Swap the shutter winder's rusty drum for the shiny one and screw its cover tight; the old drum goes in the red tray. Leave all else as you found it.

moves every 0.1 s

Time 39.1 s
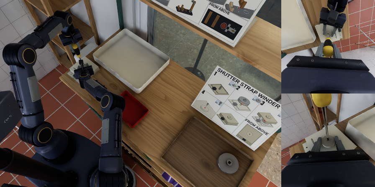C562 R405778452472550582595500532044e467714350 L406738450501600499417500445028e383659378

L500501499501441501500
L500501499501440501500
L500501499500439501500
L500501499500439501500
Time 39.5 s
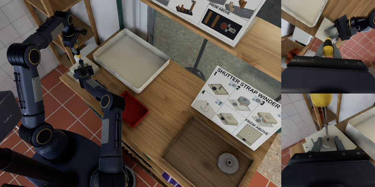C562 R406778452472550582595500532044e467714350 L406738450501600500488500401028e388659377

L500501498501439501500
L500501498501440501500
L500501498500441501500
L500501498500444501500
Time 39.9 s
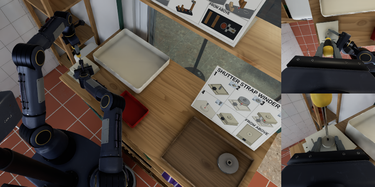C562 R406778452472550582595500532044e467714350 L406738450501600500569500427028e393658375

L500501498500464501500
hold
hold
hold
L500496498
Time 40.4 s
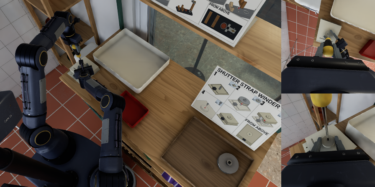C562 R406778452472550582595500532044e467714350 L406738450500600500588500452028e395658375

L500491498500504500500
L500490498500524500500e491500501
L500493498500546500500e487501503
L500497499500557500500e487502504
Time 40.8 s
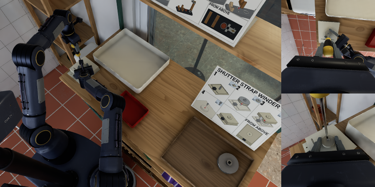C562 R405778452472550582595500532044e467714350 L406735450500600500566500425028e392658375

L501498499500558500500
L501498498500560500500
L500498498500559500500
L500499498500560500500
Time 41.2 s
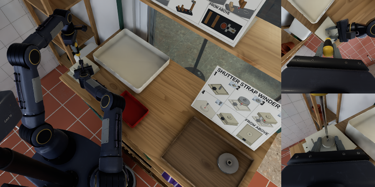C562 R405778452472550582595500532044e467714350 L406735450500600500486500401028e387658376

L500499499500558500500
L501499499500560500500
L501499499500559500500
L500499498500560500500
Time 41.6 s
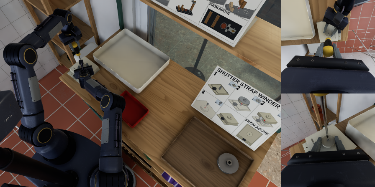C562 R405778452472550582595500532044e467714350 L406735450500600500415500447028e383659377

L500498498500559500500
L500498498500559500500
L500499498500561500500
L500499498500559500500
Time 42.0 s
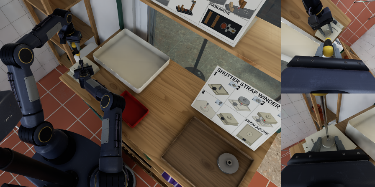C562 R405778452472550582595500532044e467714350 L406735450500600500405500530028e379660378

L501499499500559500500
L501498499500559500500
L500499498500559500500
L500499498500560500500
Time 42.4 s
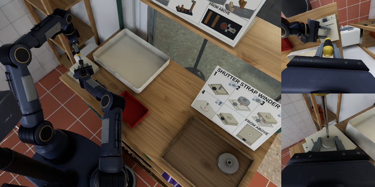C562 R406778452472550582595500532044e467714350 L406735450500600500462500592028e376661379

L500499498500560500500
L501498499500559500500
L501498499501555500500
L500499499501535500500
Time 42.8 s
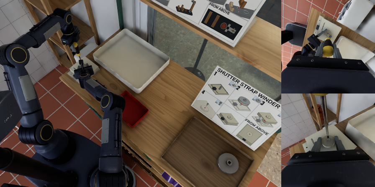C562 R405778452472550582595500532044e467714350 L406735451500600500544500590028e373663380

L500499498500514500500
hold
hold
L500502498
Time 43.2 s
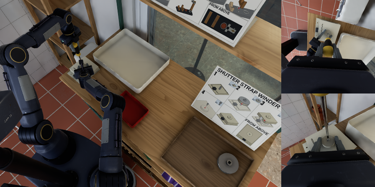C562 R405778452472550582595500532044e467714350 L406735450500600500555500583028e372663380

L500505498e497504504
L500507498
L501506498500496500500
L501504498500476500500
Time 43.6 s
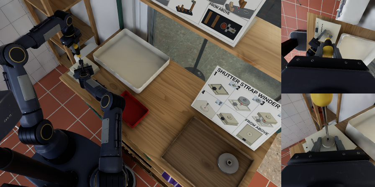C562 R405778452472550582595500532044e467714350 L406738450500600500553500585028e371664381

L501501498500454500500
L501501498500443500500
L501501499500440500500
L500501499500441500500
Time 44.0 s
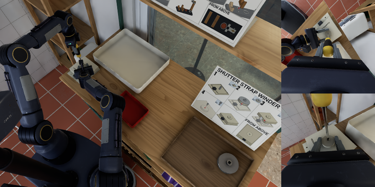C562 R405778452472550582595500532044e467714350 L406738450500600500481500598028e375662380

L500501499501440500500
L501501498501440500500
L501501499501441500500
L501501499501441500500
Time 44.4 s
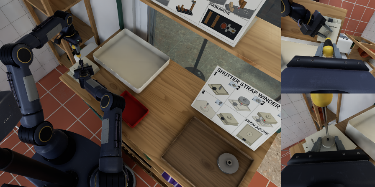C562 R405778452472550582595500532044e467714350 L406738450500600500413500549028e379660379

L500501499501440500500
L500501499501439500500
L500501499501439500500
L500501499500440501500
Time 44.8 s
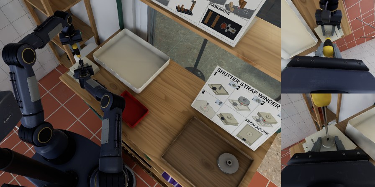C562 R406778452472550582595500532044e467714350 L406737450500600500407500464028e383659377

L500501499500440501500
L500501499501440501500
L500501498501440501500e509500499
L500501499500441501500
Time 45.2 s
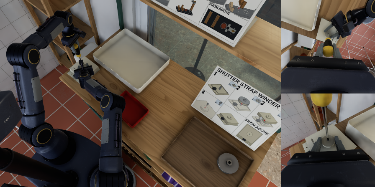C562 R406778452472550582595500532044e467714350 L406737450500600500467500406028e387658377

L499501499500440500500
L500501498500440501500
L500501498500440501500
L500501498500439501500
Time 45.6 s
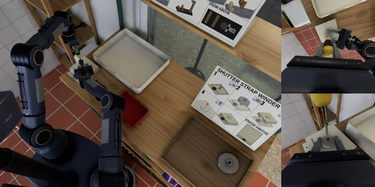C562 R406778452472550582595500532044e467714350 L406737450501600500551500414028e392658376

L500501498500445501500
L500501498500464501500
hold
hold
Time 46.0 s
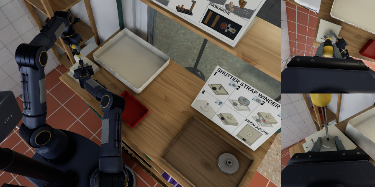C562 R406778452472550582595500532044e467714350 L406737450500600500588500452028e395658375

hold
L500496498
L500491498500504500500
L500490498500524500500
L500493498500546500500
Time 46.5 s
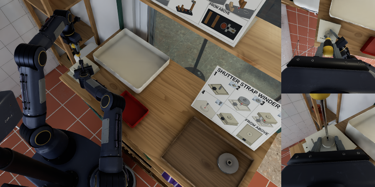C562 R405778452472550582595500532044e467714350 L406735450500600500580500440028e394658375

L500496498500556500500
L501498498500558500500
L501499499500560500500
L500499499500559500500
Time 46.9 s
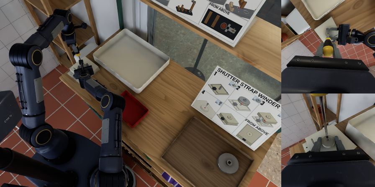C562 R405778452472550582595500532044e467714350 L406735450500600500508500400028e389658375

L500498499500559500500
L500498498500559500500
L500499498500560500500
L500499498500558500500
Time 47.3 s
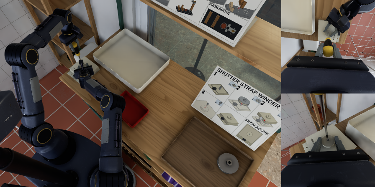C562 R405778452472550582595500532044e467714350 L406735450500600500428500430028e385658376

L501499498500558500500
L501499498500560500500
L500499499500560500500
L500498499500559500500
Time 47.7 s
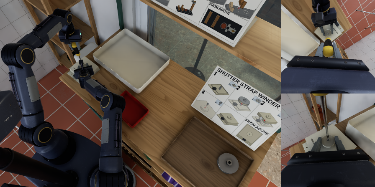C562 R405778452472550582595500532044e467714350 L406735450500600500400500509028e381659377

L500498498500560500500
L500499498500560500500
L501499499500559500500
L501499499500560500500
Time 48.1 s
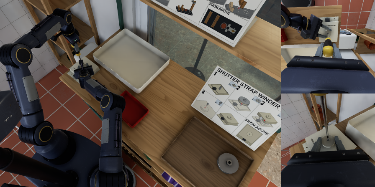C562 R405778452472550582595500532044e467714350 L406735450500600500443500582028e377661378

L500499498500560500500e489506505
L500499498500560500500
L500498498500559500500
L501498499501555500500
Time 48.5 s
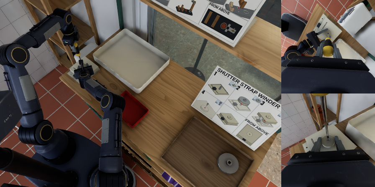C562 R405778452472550582595500532044e467714350 L406735450500600500526500597028e373663380

L501499499501536500500
L500499498500514500500
L500499498
hold
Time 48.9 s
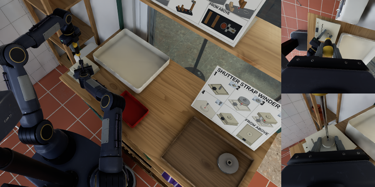C562 R405778452472550582595500532044e468714350 L406735450500600500555500583028e372663380

hold
L501502498
L500505498
L500507499
L500506499500496500500
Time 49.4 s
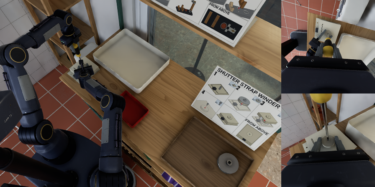C562 R405778452472550582595500532044e467714350 L406737450500600500555500584028e372664381

L500503498500476500500
L501501498500454500500
L501501498500443500500
L501501499500440500500
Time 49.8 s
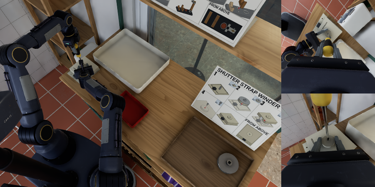C562 R405778452472550582595500532044e467714350 L406737450500600500503500600028e374662380

L501501499500440500500
L501501499500441500500
L501501498501439500500
L501501498501439500500
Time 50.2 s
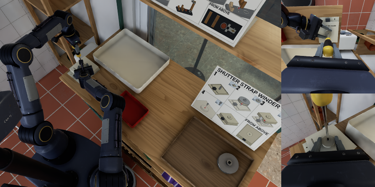C562 R405778452472550582595500532044e467714350 L406737450500600500425500566028e378661379

L501501499501440500500
L500501499500439500500
L500501499501440500500
L500501499501440500500e507499499
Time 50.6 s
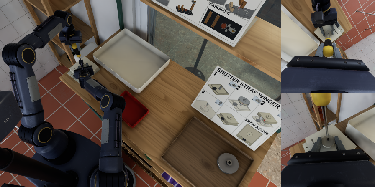C562 R405778452472550582595500532044e467714350 L406737450500600500401500486028e382659378

L500501499501440501500
L500501499500439501500
L500501499500440501500
L500501499501439501500
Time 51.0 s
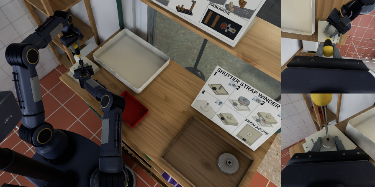C562 R406778452472550582595500532044e467714350 L406737450501600499446500416028e386659377

L500501498501439501500
L500501498501439501500
L500501499500439501500
L500501499500439501500
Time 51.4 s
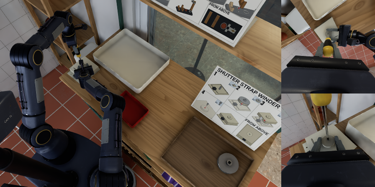C562 R406778452472550582595500532044e467714350 L406737450501600500532500405028e391658376

L500501498500441501500
L500501498500444501500
L500501498500464500500
hold
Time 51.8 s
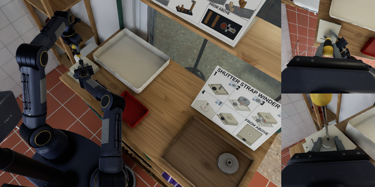C562 R406778452472550582595500532044e467714350 L406737450500600500587500450028e396658375

L500501498500497500500
hold
L500500498
L500496498
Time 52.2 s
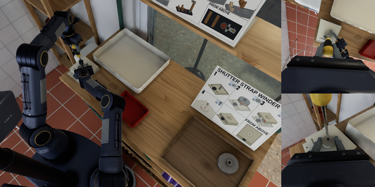C562 R405778452472550582595500532044e467714350 L406737450501600500588499452028e396658375

L500491498500504501500
L500490498500524501500
L501493498500546500500
L500496499500556500500
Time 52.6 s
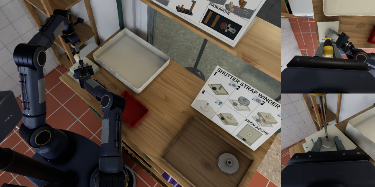C562 R406778452472550582595500532044e467714350 L406735450500600500567500426028e394658375

L500498499500560500500
L500499498500559499500
L500499498500560499500
L500498498500559500500
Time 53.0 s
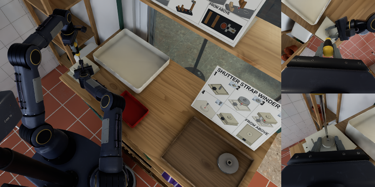C562 R405778452472550582595500532044e467714350 L406735450500600500475500403028e389658375

L501499499500559500500
L501499499500558500500
L500499498500560500500
L500499498500559500500
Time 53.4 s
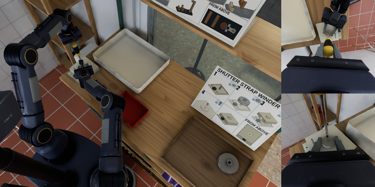C562 R405778452472550582595500532044e467714350 L406735450500600500416500446028e384658376

L500499498500560500500
L501498499500560500500
L501498498500559500500
L500499498500559500500
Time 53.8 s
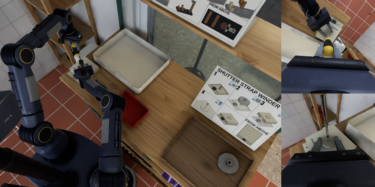C562 R405778452472550582595500532044e467714350 L406735450500600500409500541028e381659378

L500499498500560500500e488505505
L500498499500560500500
L500499499500559500500
L501499498500560500500
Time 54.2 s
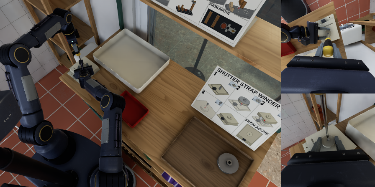C562 R405778452472550582595500532044e467714350 L406735450500600500472500596028e376661379

L501499498500560500500
L500499498501560500500
L500499499501555499500
L500498499500535500500
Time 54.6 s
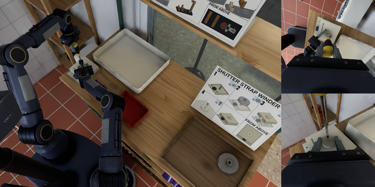C562 R405778452472550582595500532044e468714350 L406735450500600500551500586028e373662380

L501498499500514500500
hold
hold
L500502497
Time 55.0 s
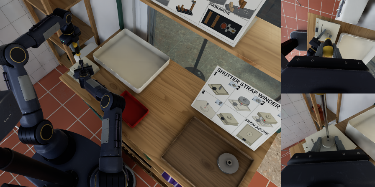C562 R405778452472550582595500532044e467714350 L406735451500600500555500583028e372663380

L499505497500500500500
L499507498
L500506498500496500500
L501503498500476500500
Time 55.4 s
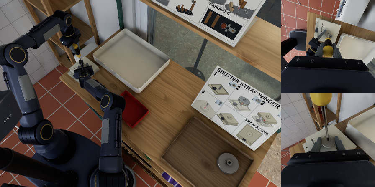C562 R405778452472550582595500532044e467714350 L406737450501600500550499587028e372663380

L501501498500454501500
L501501499500443501500
L500501499500441500500
L500501499500441500500
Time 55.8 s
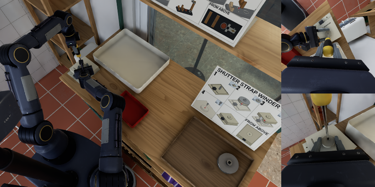C562 R405778452472550582595500532044e467714350 L406737450500600500471500596028e375661379

L500501499500440500500
L501501499500440500500
L501501499500439500500
L501501499501441501500
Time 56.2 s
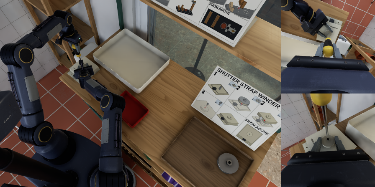C562 R405778452472550582595500532044e467714350 L406737450500600499408500539028e380660379

L501501499501440501500
L500501499501441500500
L500501499501439500500
L500501499501439500500e508500499
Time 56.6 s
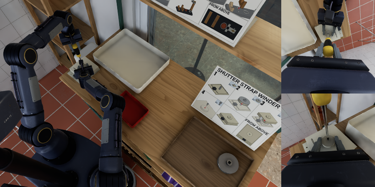C562 R405778452472550582595500532044e467714350 L406737450501600500411500454028e384659377

L500501499500440501500
L500501499500441501500
L500501498501439501500
L500501498501440501500
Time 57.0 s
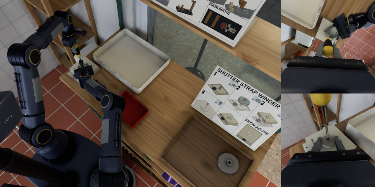C562 R406778452472550582595500532044e467714350 L406737450501600500468500405028e388658376

L500501499500441501500
L500501499500441501500
L500501498500440501500
L500501498500440501500
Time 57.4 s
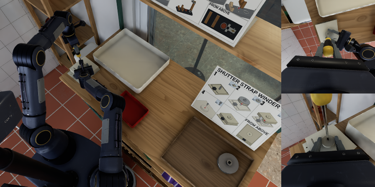C562 R406778452472550582595500532044e467714350 L406737450501600500560500420028e393658375

L500501498500444501500
L500501498500463501500
hold
hold
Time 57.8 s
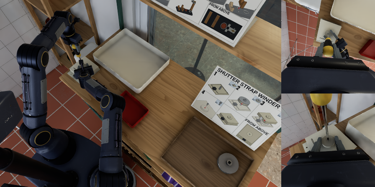C562 R406778452472550582595500532044e467714350 L406737450500600500588500452028e396658375

hold
L500496498
L500491498500504500500
L500490498500524500500
L500493498500546500500
